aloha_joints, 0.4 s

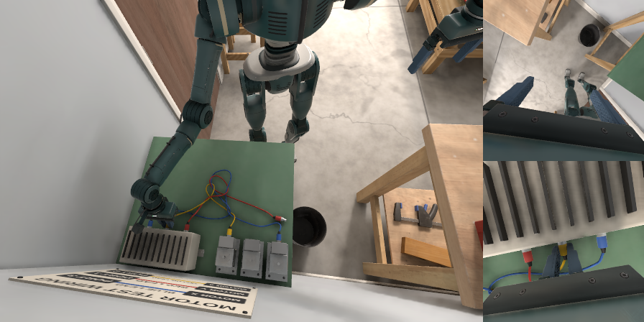R joints 39 24 30 53 4 -79 -20, 538 -574 48, 31 -10 -94, -32 -95 0, 14. L joints -24 126 38 115 123 -84 43, 375 283 371, 0 0 -100, 0 -100 0, 110. Torso joints 508. Base. Camera 718 -259 838, -41 0 -91, 22 97 -10
[-0.423, 2.193, 0.664, 2.014, 2.142, -1.463, 0.745, 1.00, 0.674, 0.426, 0.531, 0.921, 0.078, -1.383, -0.347, 0.13, 0.508, 0.000, 0.000, 0.000]

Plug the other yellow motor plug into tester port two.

[-0.432, 2.203, 0.667, 2.007, 2.144, -1.459, 0.744, 1.00, 0.725, 0.444, 0.513, 0.827, 0.069, -1.346, -0.349, 0.00, 0.508, -0.001, 0.000, -0.001]
